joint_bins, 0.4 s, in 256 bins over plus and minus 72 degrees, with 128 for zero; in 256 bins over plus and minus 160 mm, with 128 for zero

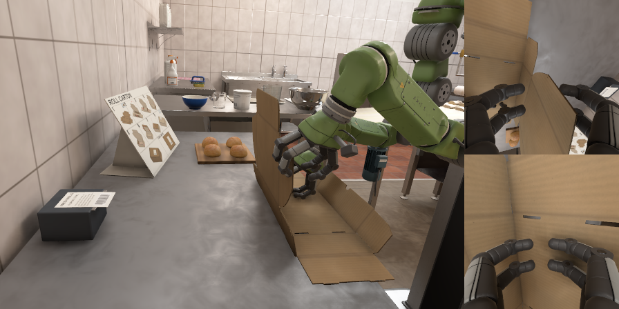R joints -19 -22 50 74 145 88 -8, 537 -80 -5, 49 1 -87, -87 -3 -49, 20, tips 18 -19 131, 18 18 131, -18 16 131, -18 -18 131. L joints 3 8 50 66 64 -132 -115, 620 159 164, 34 -25 -91, 92 27 27, 48, tips 19 32 131, 18 -32 131, -18 -32 131, -18 31 130. Torso joints 705. Base. Camera 846 730 404, -14 -93 -33, -99 13 5

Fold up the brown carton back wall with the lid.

128 128 128 128 128 128 128 57 128 128 128 128 128 128 128 129 128 128 128 128 120 101 148 142 129 102 133 97 128 128 128 128 128 128 128 128 128 128 129 128 128 128 128 128
